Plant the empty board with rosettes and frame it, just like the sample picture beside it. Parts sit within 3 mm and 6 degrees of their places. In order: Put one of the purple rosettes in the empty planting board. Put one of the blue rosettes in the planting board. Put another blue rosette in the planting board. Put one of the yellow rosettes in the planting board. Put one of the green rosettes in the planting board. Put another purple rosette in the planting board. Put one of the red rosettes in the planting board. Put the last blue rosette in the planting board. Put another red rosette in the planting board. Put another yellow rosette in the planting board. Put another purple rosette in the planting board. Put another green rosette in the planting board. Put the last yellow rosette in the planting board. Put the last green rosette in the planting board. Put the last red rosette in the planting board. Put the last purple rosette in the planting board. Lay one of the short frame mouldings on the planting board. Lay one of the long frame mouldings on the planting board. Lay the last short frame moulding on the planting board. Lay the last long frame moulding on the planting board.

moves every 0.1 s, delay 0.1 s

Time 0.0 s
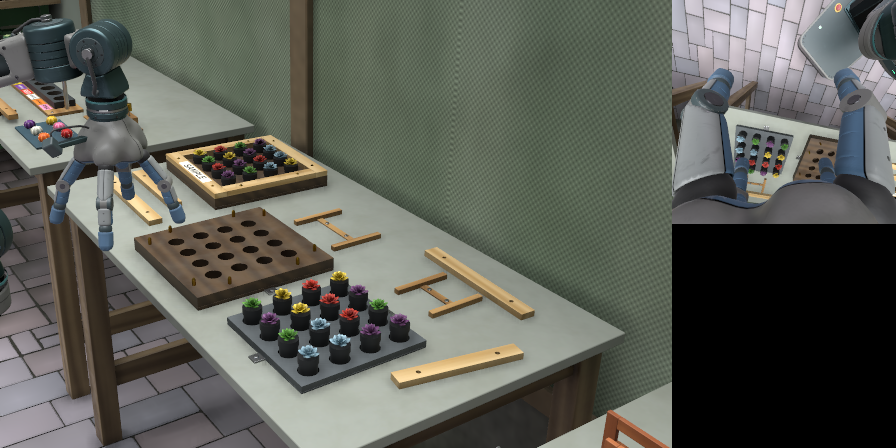C525 R420647563500600500497500600160t500407658i593500658m500593658r407500658e352600578

hold
R500497500
R500490500e500491500
R500482500e500482500
R500478500e500477500
R500480500e499478500
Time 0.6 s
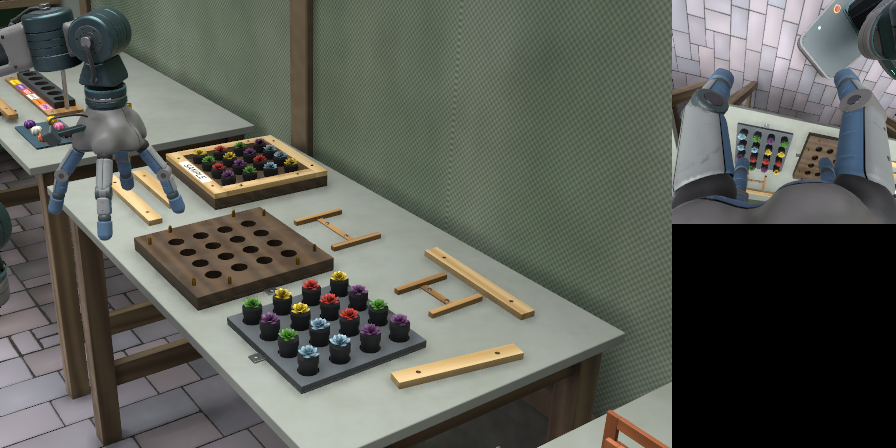C525 R420642563500600500497500600160t500407658i593500658m500593658r407500658e352596578

R500487500e499484500
hold
hold
hold
R500499500
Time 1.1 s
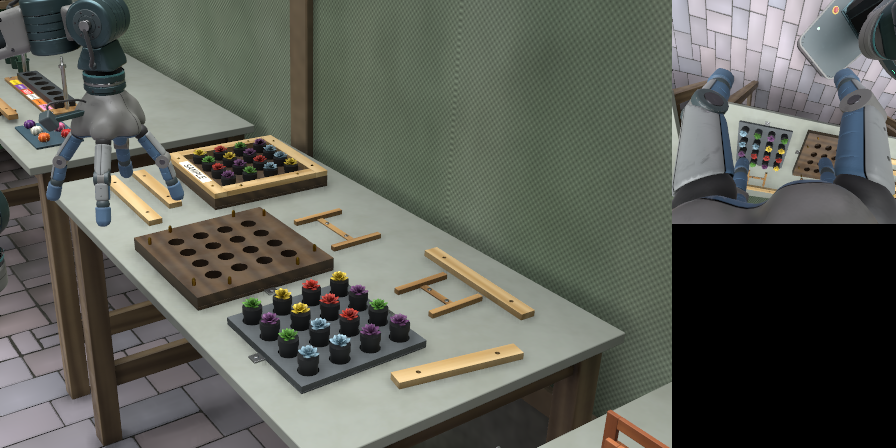C525 R420637563500600500497500600160t500407658i593500658m500593658r407500658e352590578

hold
hold
B506500505
B517500514
B530501526
B542501537
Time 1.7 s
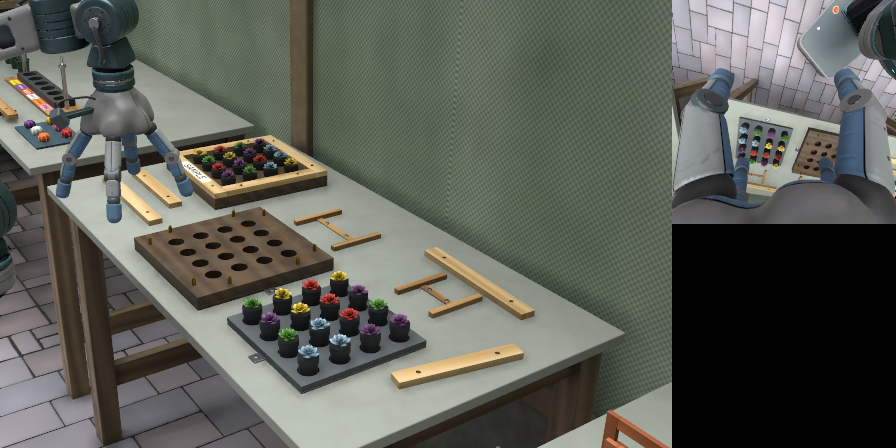C525 R426636566500600500494500600160t500407658i593500658m500593658r407500658e356590579

B552502543
R501500501 B557503547
B559503549
B557503546
R500500500 B552502541
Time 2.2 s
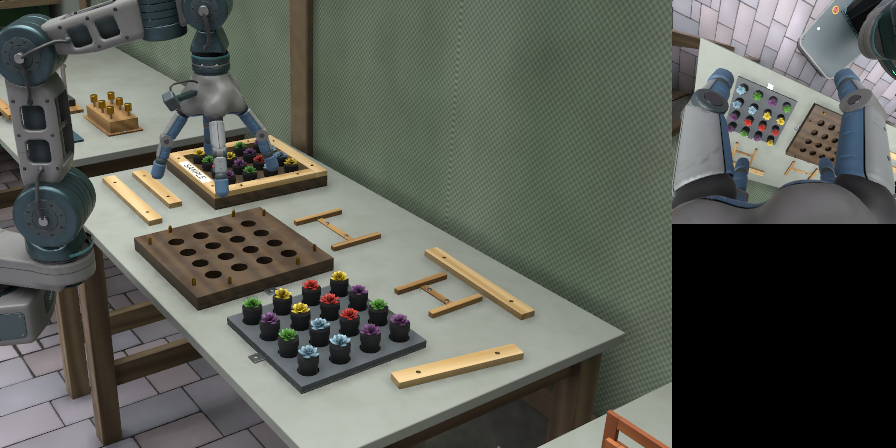C525 R459637593500600500477500597160t500407658i593500658m500593658r407500658e386590592

B544502535
B533501526
B520501515
R498499498
hold
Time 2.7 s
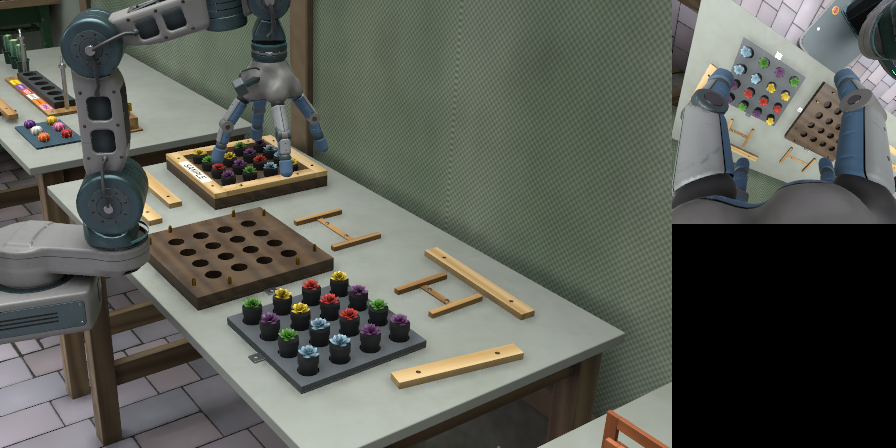C525 R477637611500600500467500594160t500407658i593500658m500593658r407500658e407590604

hold
hold
R510505499500502500500t500502500i498500500m500498500r502500500 B500500500
R520509496500504500500t500512500i488500500m500488500r512500500
R532515493500506500500
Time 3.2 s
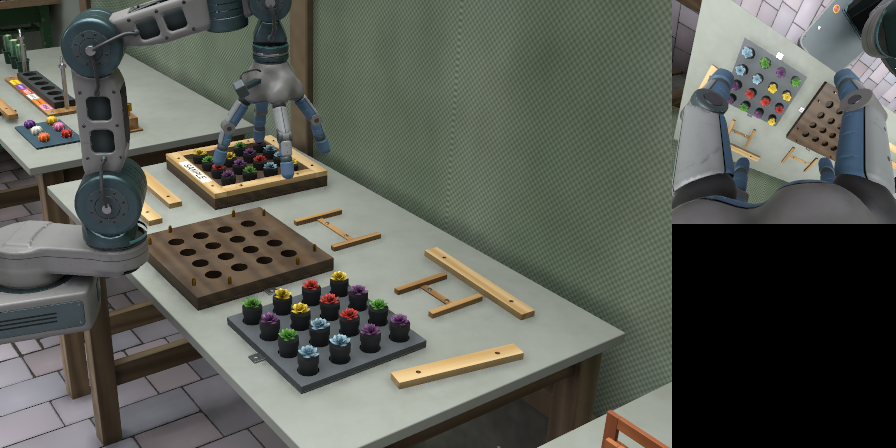C525 R479638610500600500469500595160t500408658i592500658m500592658r408500658e408590604

R540519492500507500500t500511500i489500500m500489500r511500500
R544522491500508500500t500511499i490500499m500490499r510500499
R547524491500509499500t500511500i489500500m500489500r511500500
R547527491500509499500t500511500i489500500m500489500r511500500
R545530491500509499500t500512500i489500500m500489500r511500500
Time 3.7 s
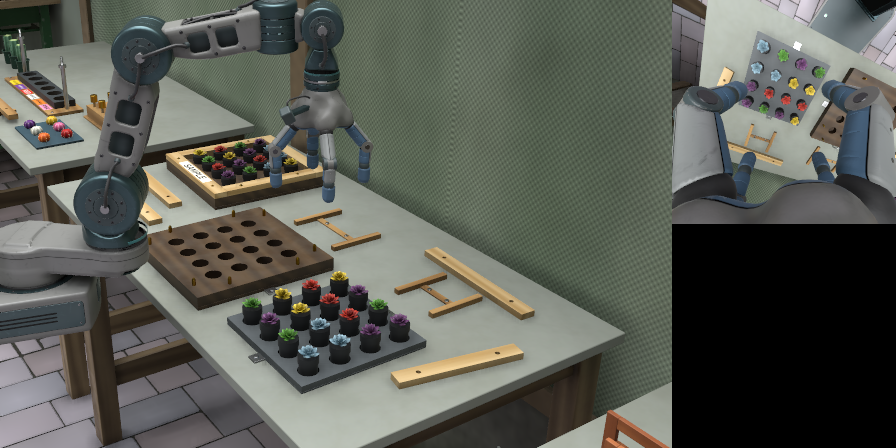C525 R501649606499600500483500598127t500428658i574500658m500574658r426500658e428592604

R543533492500509499500t500512500i489500500m500489500r511500500
R541535493500509499500t500511500i489500500m500489500r511500500
R538538493500509499500t500512500i489500500m500489500r511500500
R535541494500509499500t500512500i489500500m500489500r511500500
R530544494500509499500t500512500i488500500m500488500r512500500
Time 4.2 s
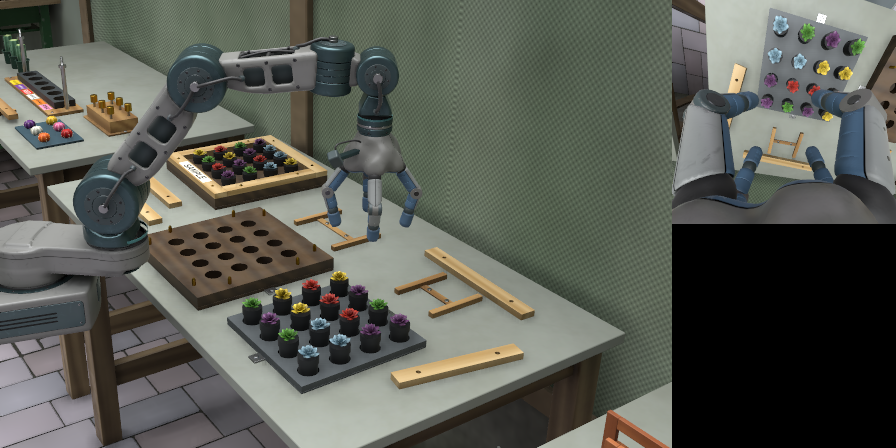C525 R522667602499600500499500600094t500445658i559500658m500559658r441500658e449603604

R526547495500509499500t500512500i488500500m500488500r512500500
R521549496500509499500t500512500i488500500m500488500r512500500
R517550497500508499500t500506500i487500500m500487500r513500500
R512547499500507499500t500505500i494500500m500494500r506500500
R507542500500506499500t500502500i494500500m500494500r506500500
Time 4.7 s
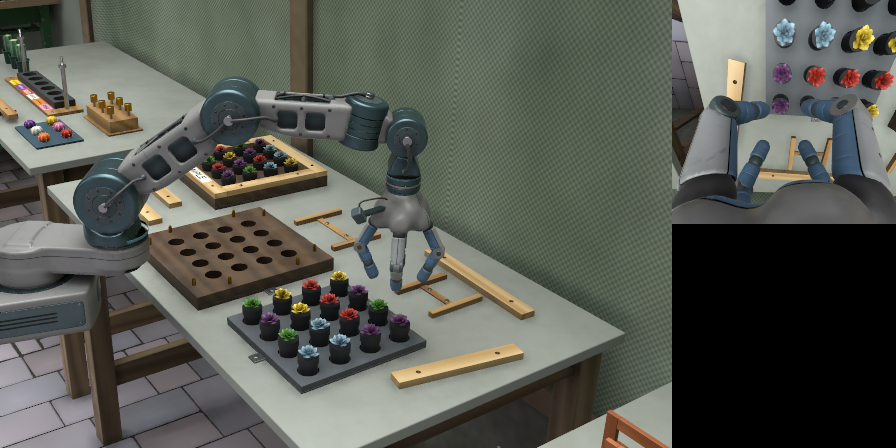C525 R533690600499600500513500599063t500461658i543500658m500543658r457500658e462617603

R503531500t500505499i495500498m500495498r505500498
R501520500t500501500i497500500m500497500r503500500
R500510500i499500500m500499500
Rt500498500
hold
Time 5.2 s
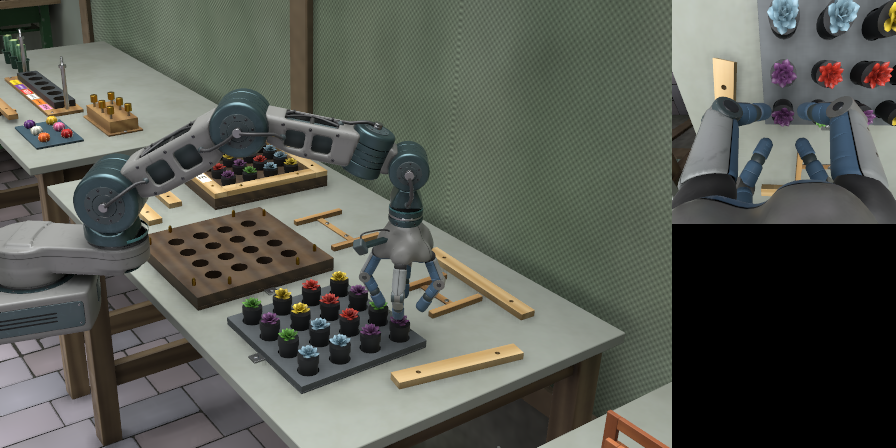C525 R535705600499600500519500598054t500464657i537500657m500537657r463500657e466622603

hold
hold
R501515499t500505500i495500500m500495500r506500500
R501529499
R501530499i495500500m500495500r506500500
R500520499t500505500i495500500m500495500r506500500
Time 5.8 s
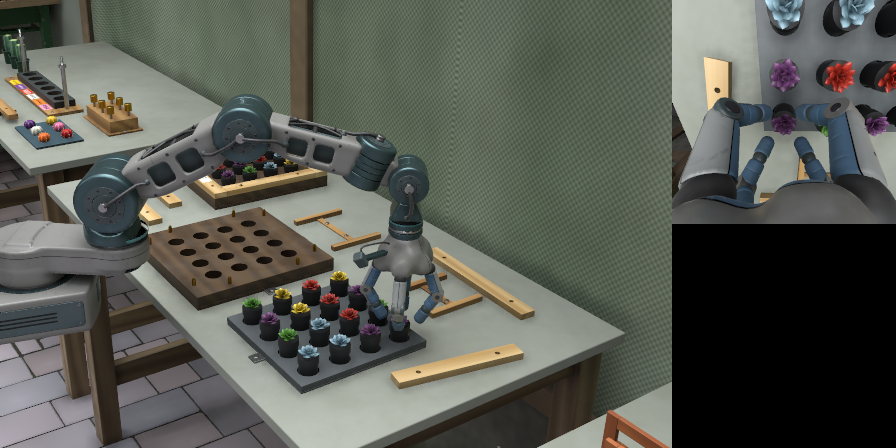C525 R536712599499600500519500598047t500467657i533500658m500533658r468500658e467624603

R499510500t500505500i495500500m500495500r506500500
R500503500i495500500m500495500r506500500
Rt500505500i495500500m500495500r506500500
Rt500505500i495500500m500495500r506500500
Rt500499500i500500499m500494500r501500499
Rt500502499i494500498m500495498r506500497
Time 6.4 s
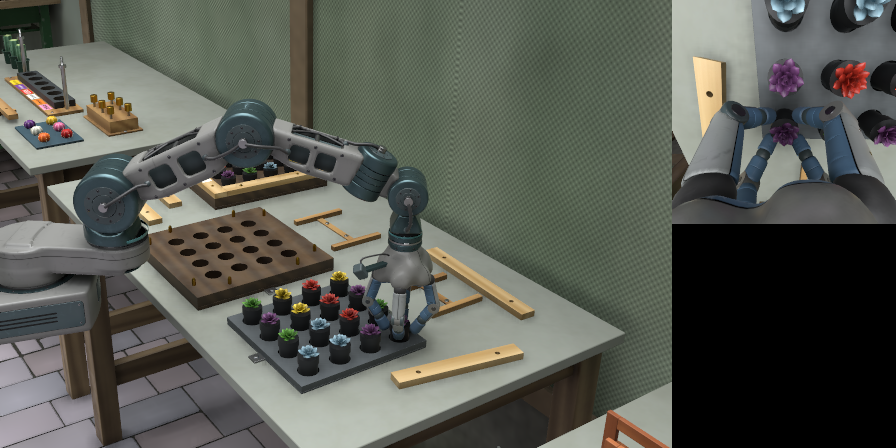C525 R536716599500600500519500598035t500473658i528500658m500527658r474500659e468627602

R500499500t500506497i489500495m500491495r511500494
R500495500
R500482501r511500496
R498469503r510500496
R491462513
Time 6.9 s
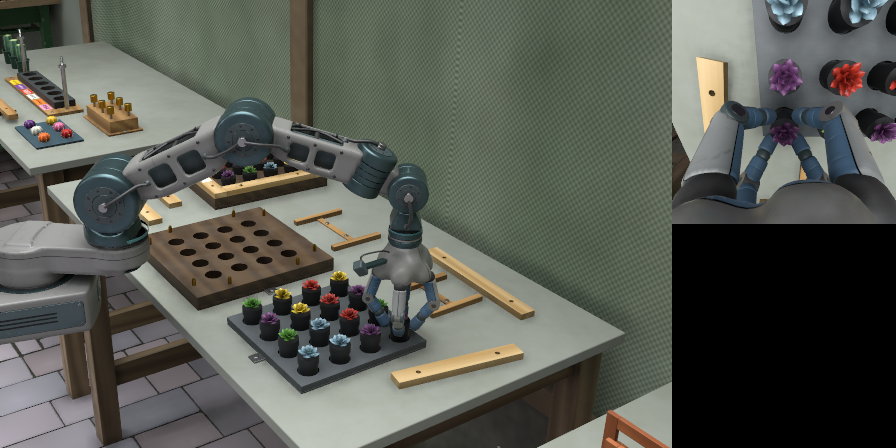C525 R536713599500600500519500598033t500473657i527500657m500526657r475500657e467625602

R483463526
R475474538
R470487543
R469496545
R469499547
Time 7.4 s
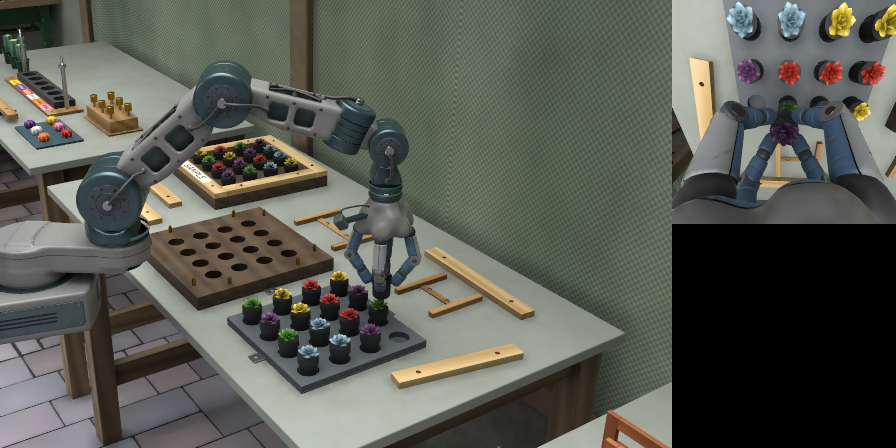C525 R526698614500600500519500598033t500473657i527500657m500526657r475500658e457610610

R469500547
R468499547
R469499546
R469500547
R469500547
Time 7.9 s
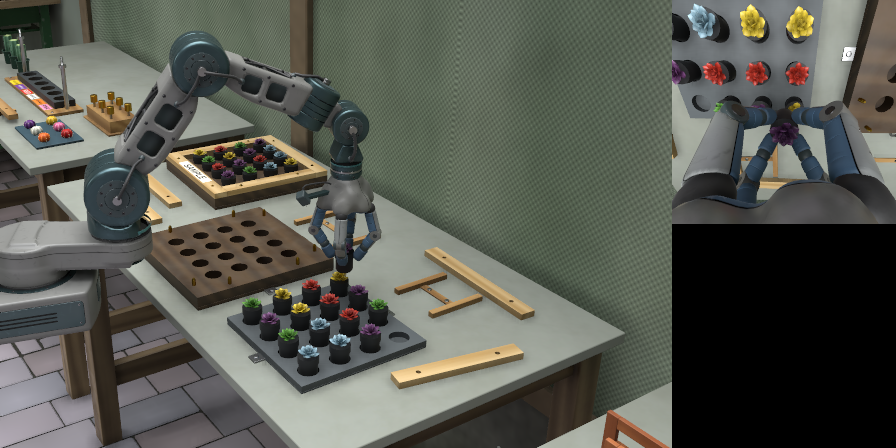C525 R509698638500600500519500598033t500473657i527500657m500526657r475500658e445602622

R469500547
R469500546
R469500546
R469499547
R469499547
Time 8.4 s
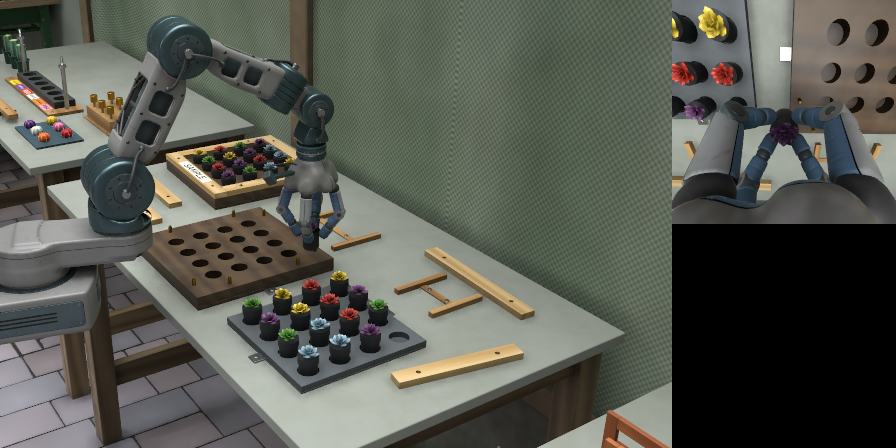C525 R492698663500600500519500598033t500473657i527500657m500526657r475500658e436598634

R469500546
R469500546500500500500
R469500547
R469500547
R469500547
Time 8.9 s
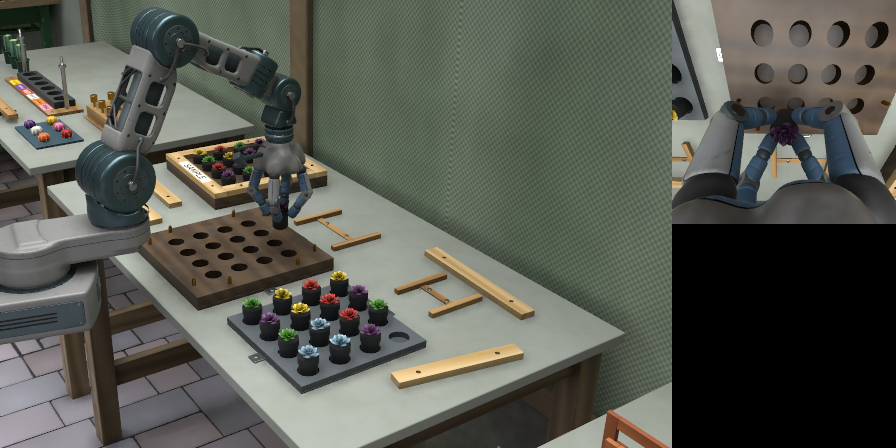C525 R475698687500600500519500598033t500473657i527500657m500526657r475500658e428597646

R469501546
R470507544
R473515540
R481522527
R491523514i490499496m500492497r510499496
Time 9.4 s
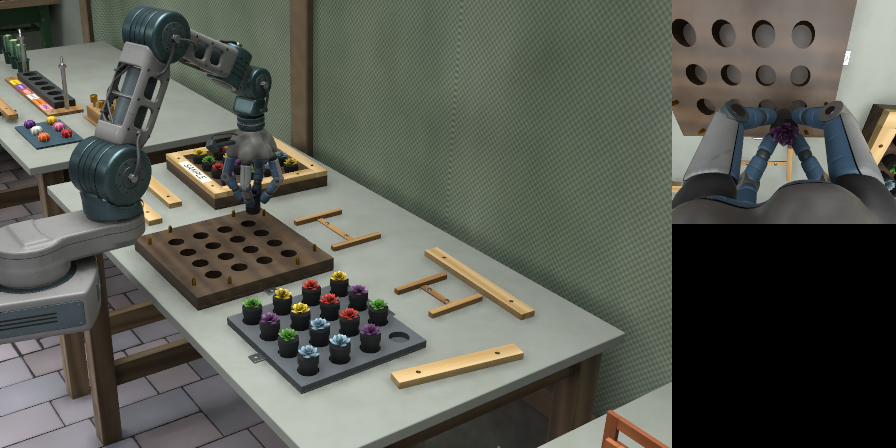C525 R460700709500600500519500598033t500473657i527500657m500526657r475500658e422599661

R498515504i490499496r510499496
Ri490499496r510499496
Ri490499496r510499496
Ri490499496r510499496
Rt500506497i490499496r510499496
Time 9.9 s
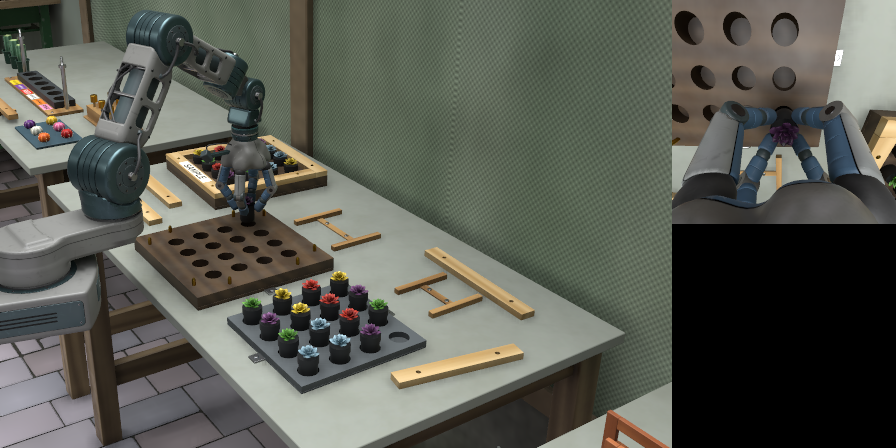C525 R456708714500600500519500598033t500473657i527500657m500526657r475500658e422602665

Ri490499496r510499496
Ri490499496r510499496
R501502500t500506498i490499496r510499496
R502507500i490499496r510499496
R502511501i490499496r510499496
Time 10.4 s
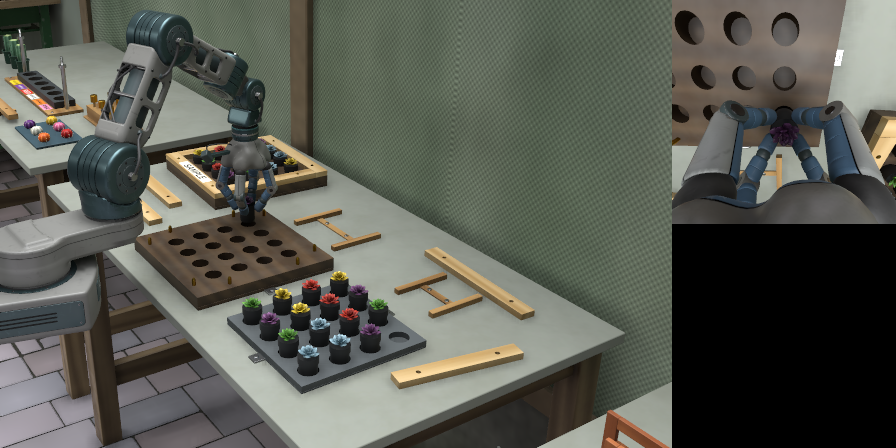C525 R456708714500600500519500598033t500474657i527500657m500526657r475500658e422602665

R502514501i490498496r510498496
R501515500i490498496r510498496
R500512499i490498496r510498497
R500508500i490498496r510498497
Ri489498496r510498497
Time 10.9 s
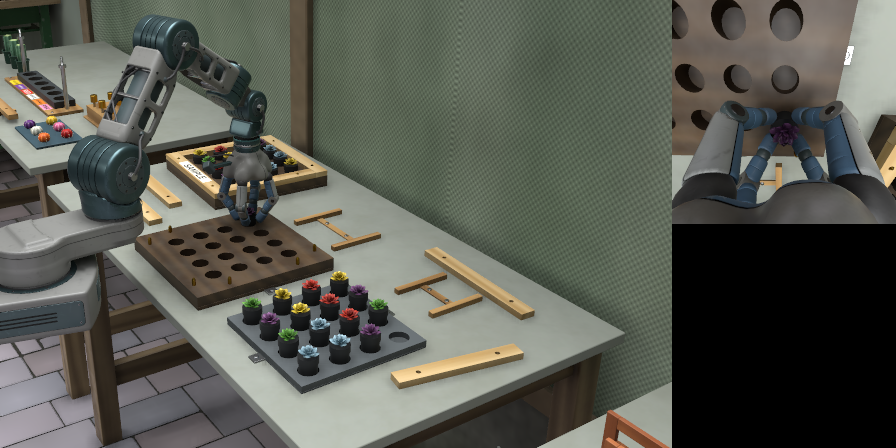C525 R457715715500600500519500598033t500474657i527500657m500526657r475500658e425605668

Ri490498496r510498496
Ri489498496r510498496
Ri489498496r510498496
R500500500i489498496r509498496
Ri489498496m501493498r509498496
Ri490498496r510498496
Ri490498496r510498496
Rt500505498i491499497m500494498r508499497
Rt500502499i496499499m500497499r503499499
R501501500t500499500i501500500m500501500r499500500
Rt500497500i503500500m500503500r497500500
Rt500495500i505500500m500505500r495500500
Rt500490500i509500500m500510500r488500500
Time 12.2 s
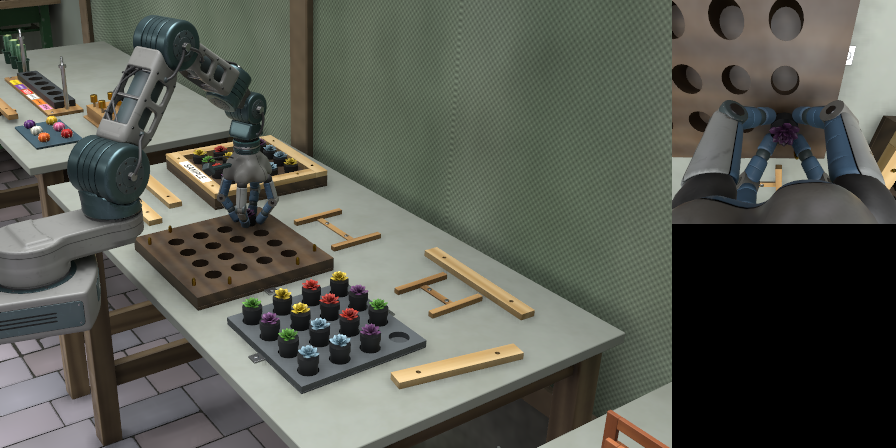C525 R457715715500600500519500598036t500472657i529500658m500527658r474500658e425605668

Rt500493501i508500500r490500500
Ri505500500m500506500
hold
hold
R500498500
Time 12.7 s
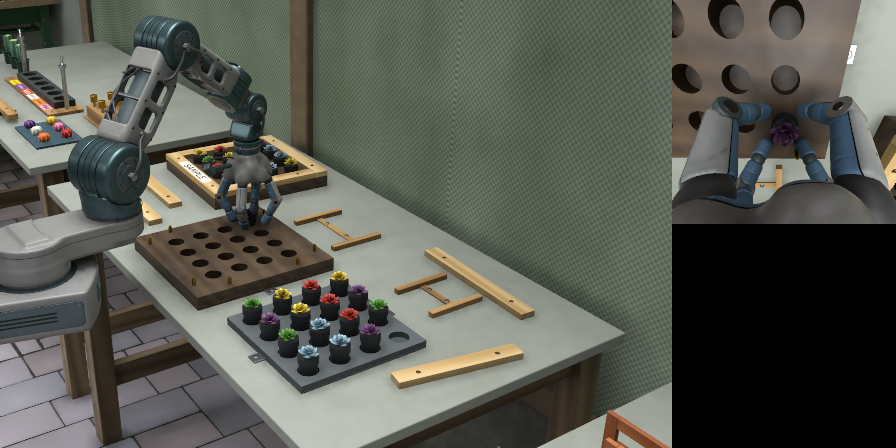C525 R457716715500600500519500598054t500463658i537500658m500537658r463500658e425605668

R500485499
R501468497
R506465482
R512473464
R517485451
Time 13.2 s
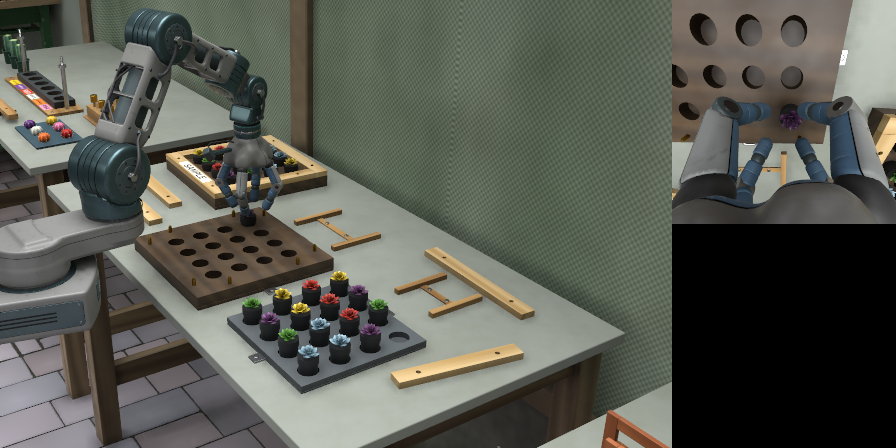C525 R459704710500600500519499598054t500463658i537500658m500537658r463500658e422601663

R518494446
R518499445
R518500446
R518500446
R518500446
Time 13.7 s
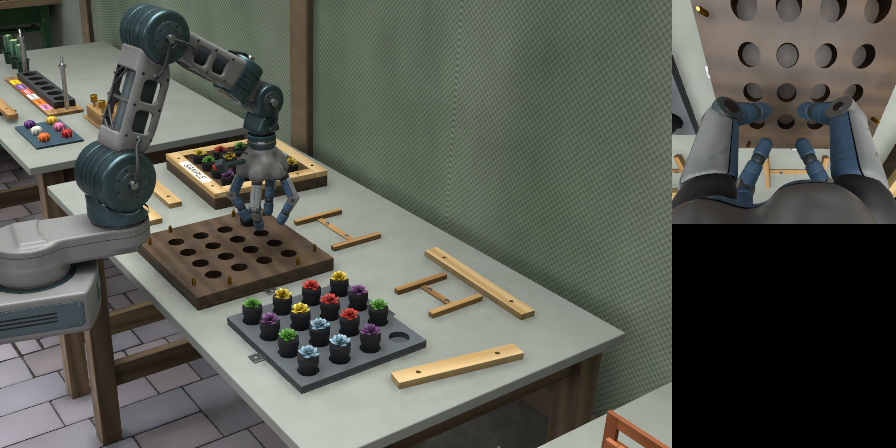C525 R469701682500600501519499598054t500463658i537500658m500537658r463500658e424595644

R518500445
R518500445
R518500446
R518500446
R518500446
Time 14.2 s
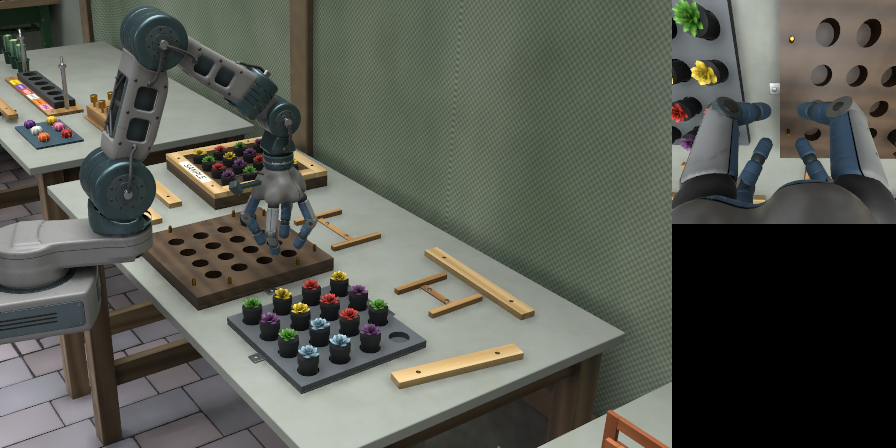C525 R479702653500600501519499598054t500463658i537500658m500537658r463500658e427593628

R518500446
R518500446
R518500446
R518500446
R518500446
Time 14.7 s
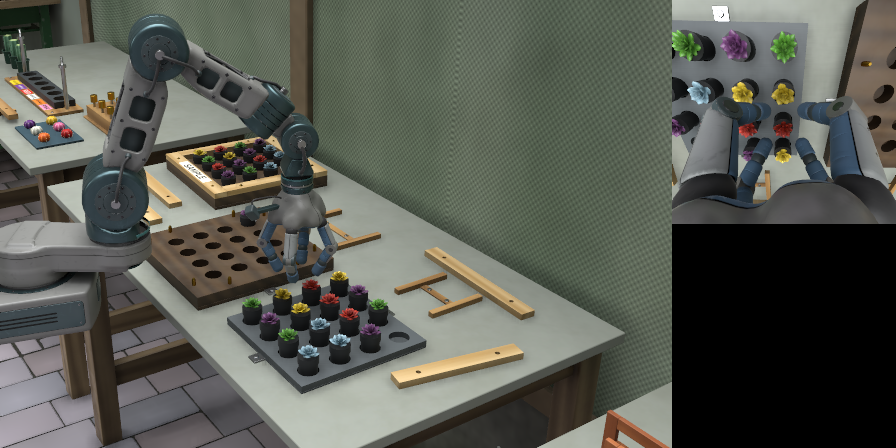C525 R489702624500600500519500598054t500463658i537500658m500537658r463500658e431594614

R518500446
R518501446
R515506454
R511510466
R507508482
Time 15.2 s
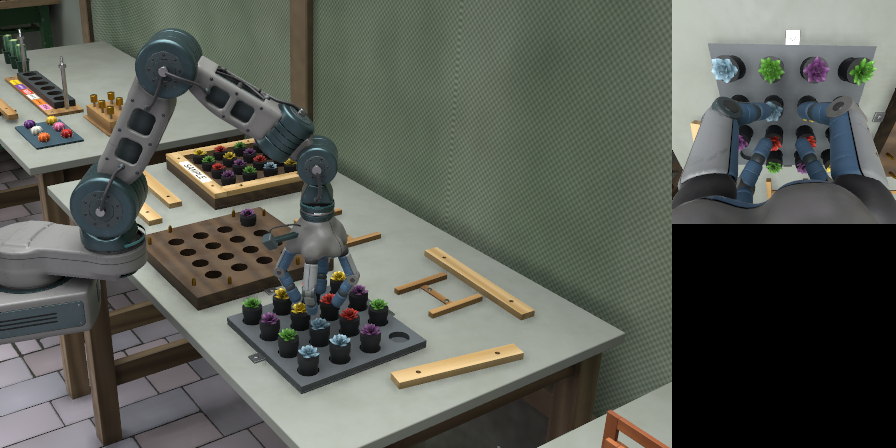C525 R498703598500600501519499598054t500463658i537500658m500537658r463500658e438597601

R503503493
hold
hold
hold
R499515501t500506500i494500500m500495500r506500500
R499529500
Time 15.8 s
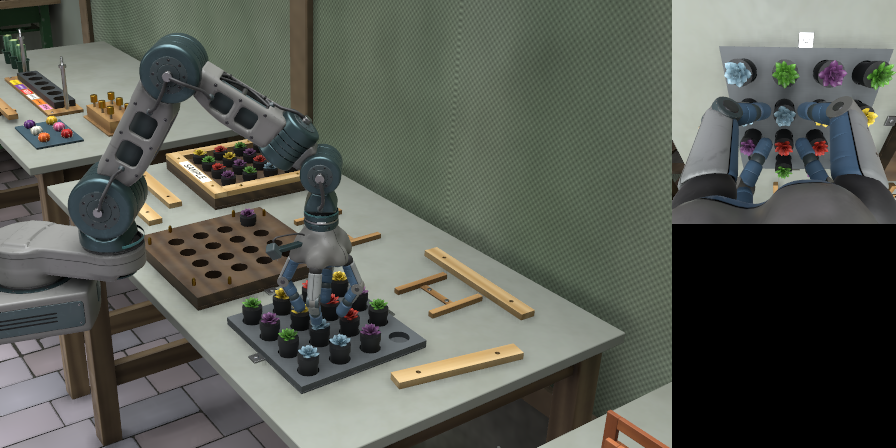C525 R499705595500600500519500598054t500463658i537500658m500537658r463500658e440598598

R500530500t500506500m500495500r506500500
R500521500t500506500i494500500m500495500r506500500
R499510500t500506500i494500500m500495500r506500500
Rt500506500i494500500m500495500r506500500
Rt500506500i494500500m500495500r506500500
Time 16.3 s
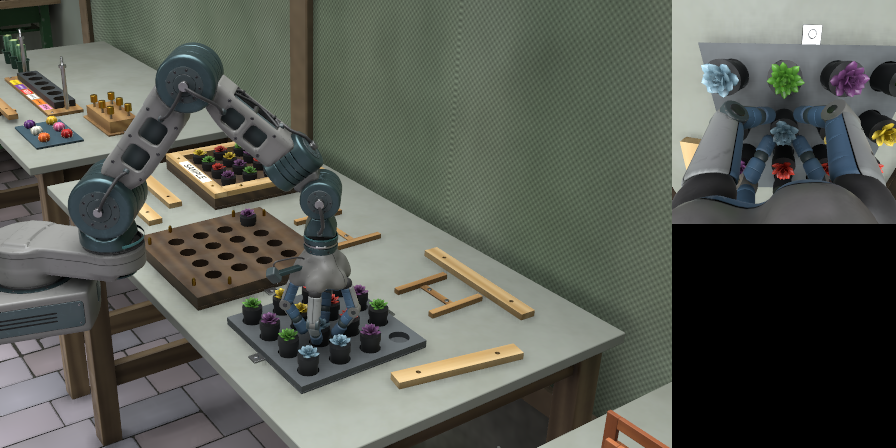C525 R499716595500600500519500598038t500473658i529500658m500530658r471500658e446602598

Rt500501500i499500500m500499500r503500500
Rt500504498i494500498m500494498r506500498
Rt500507496i490500495m500490495r510500495
R500499500i489500495m500489495r511500495
R500495500m500490496
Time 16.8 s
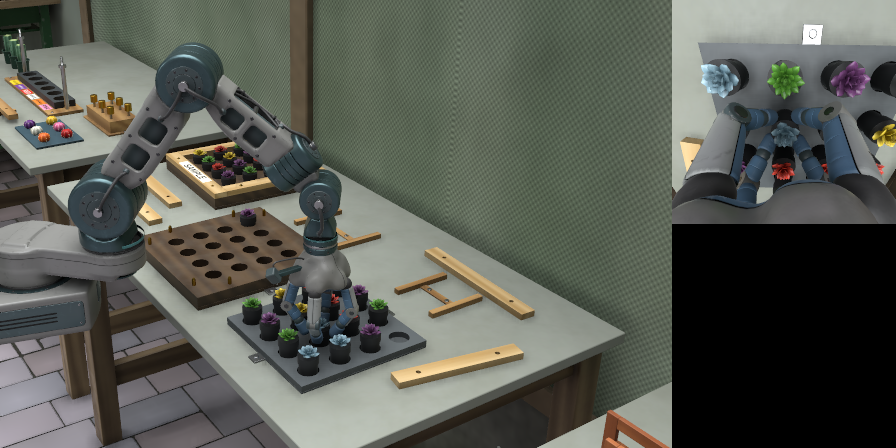C525 R499716595500600500519500598033t500476658i526500658m500528658r474500658e446602598

R500483501
R500470503
R496462515
R492463528
R488475541
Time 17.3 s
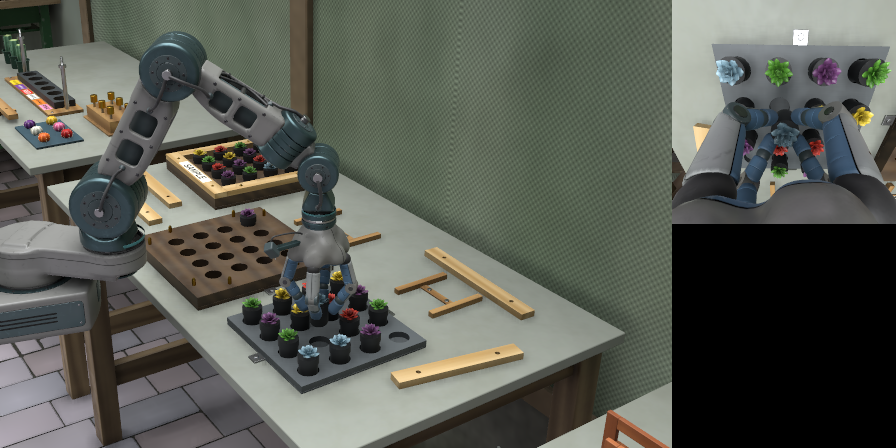C525 R498703599501600500519500598033t500476657i526500658m500528657r474500658e440598599

R485487549
R484496552
R484499553
R484500552
R485500552
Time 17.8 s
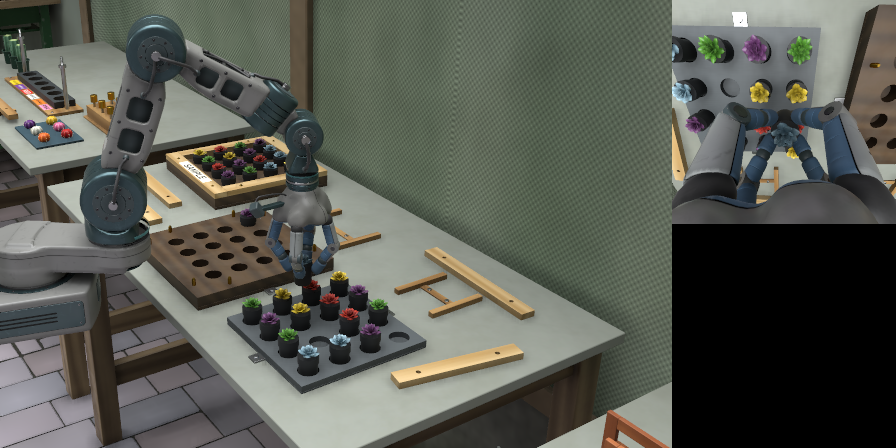C525 R490698625500600500519500598033t500476657i526500658m500528657r474500658e431593611

R484500553
R485500553
R485500552
R484500552
R484500553
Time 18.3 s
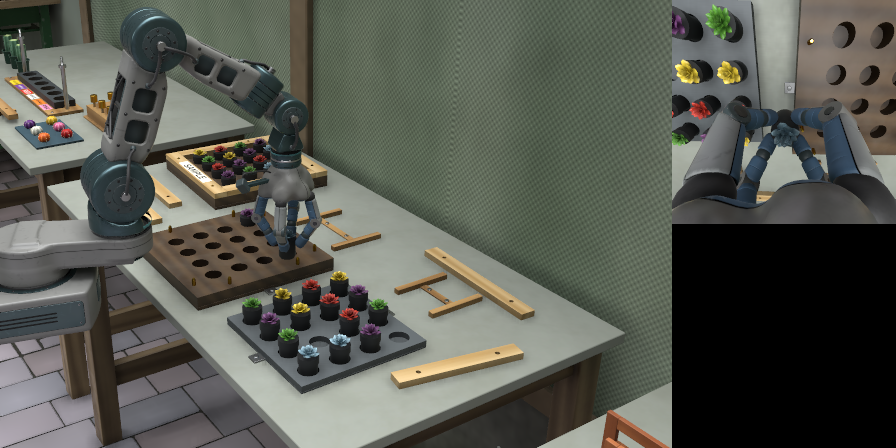C525 R481698652500600500519500598033t500476657i526500658m500528657r474500658e427593625

R484500553
R485500552
R485499552
R484500552
R484501552
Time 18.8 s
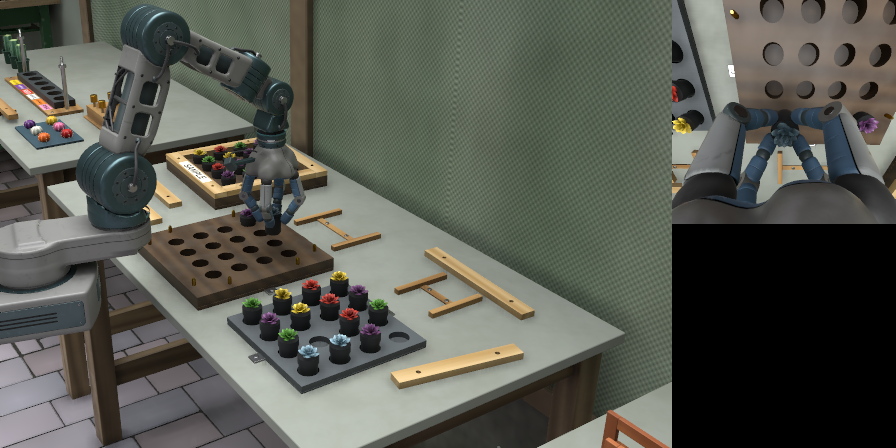C525 R472698680500600500519500598033t500476657i526500658m500528657r474500658e425594639

R485508550
R486516545
R491522530
R496523514
R499515503
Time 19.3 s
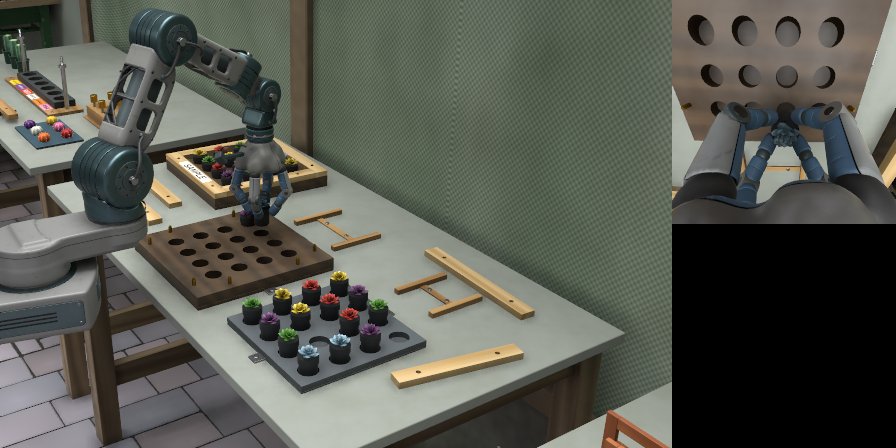C525 R465705702500600499519501598033t500476657i526500658m500528657r474500658e426599656

hold
R500500500
hold
hold
hold
R500503499
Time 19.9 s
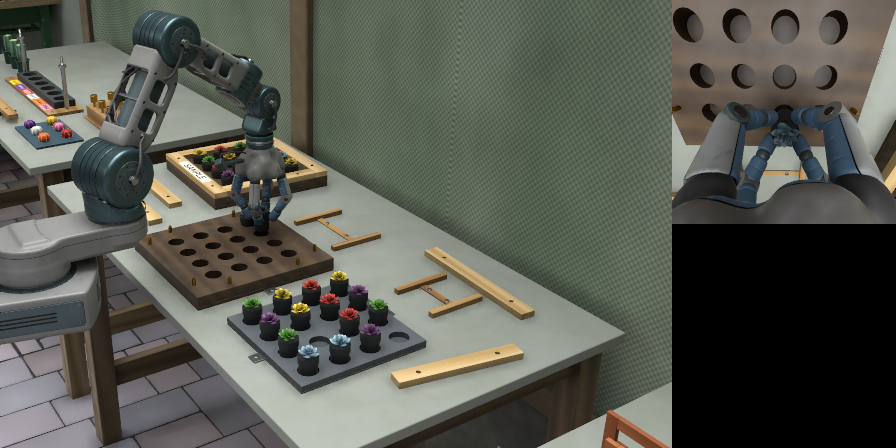C525 R465708702500600500519500598033t500476657i526500658m500528657r474500658e427601658

R500508498
R500513498
R500515499
R500514500
R500510500
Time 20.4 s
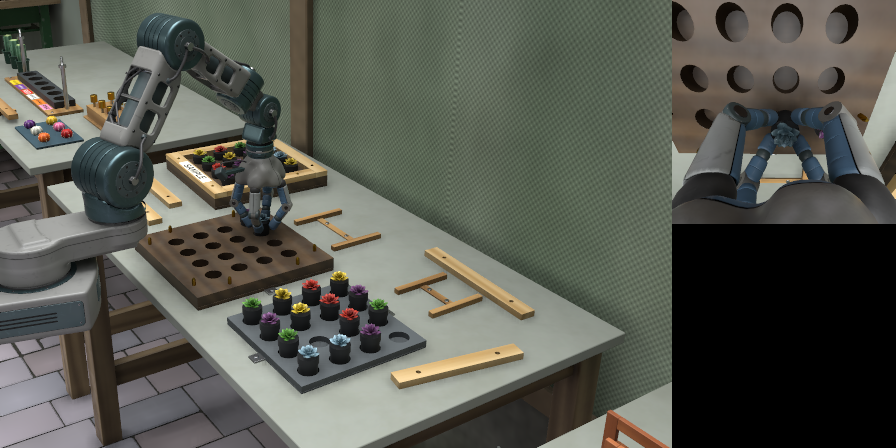C525 R465714702500600500519500598033t500476657i526500658m500528657r474500658e428602659

R500505500
hold
hold
R500500500
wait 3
Rt500503499i494500498m500494498r506500498
R501501500t500501500i499500500m500499500r501500500
R501501501t500498500i502500500m500502500r498500500
Rt500496500i504500500m500504500r496500500
Rt500491500i508500500m500508500r491500500
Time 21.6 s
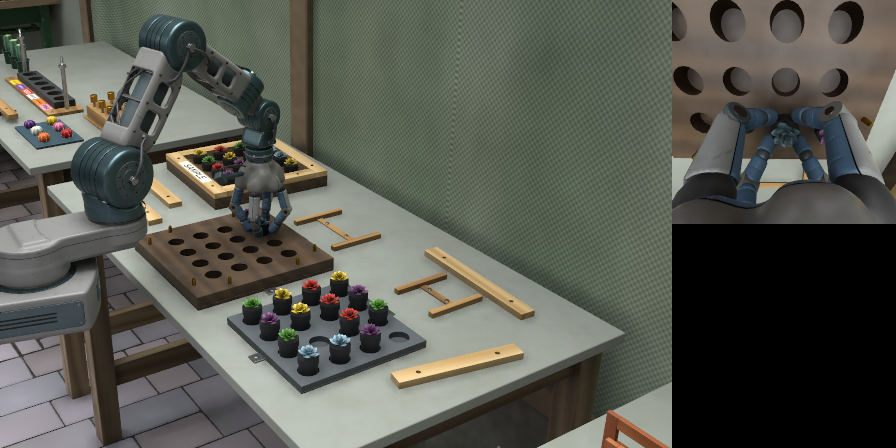C525 R465715702500600500519500598035t500475658i528500658m500529658r474500658e429603660

Rt500488500i511500500m500509500r489500500
Rt500491500i507500500m500506500r492500500
Rt500496500
hold
hold
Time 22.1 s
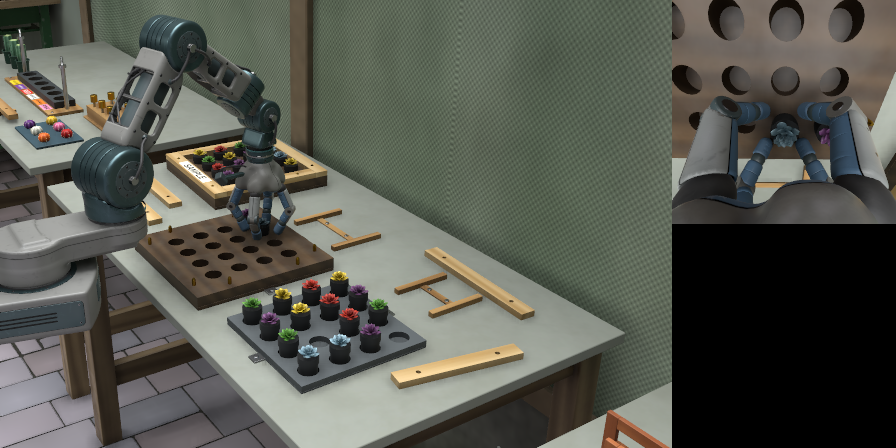C525 R465716702500600500519500598056t500462658i537500658m500537658r463500658e429603660

R500494499
R500478499
R503466492
R508467477
R513477462
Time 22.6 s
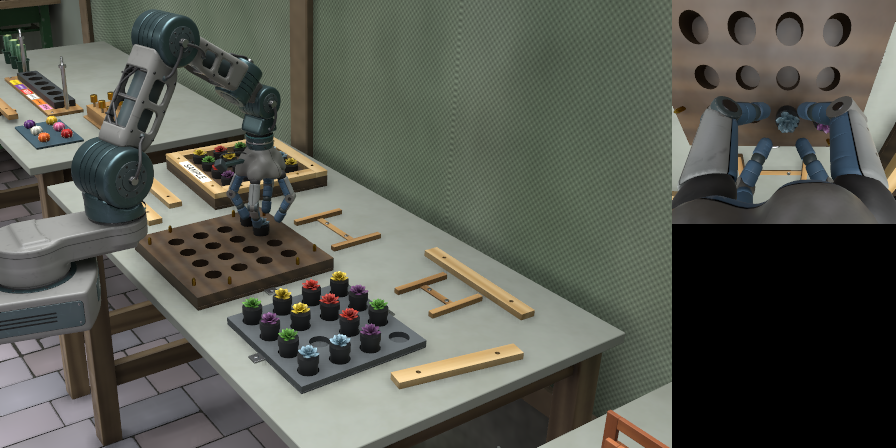C525 R466706700500600500519500598056t500463658i537500658m500537658r463500658e427600657

R516489453
R517497450
R517500450
R517500450
R517500449
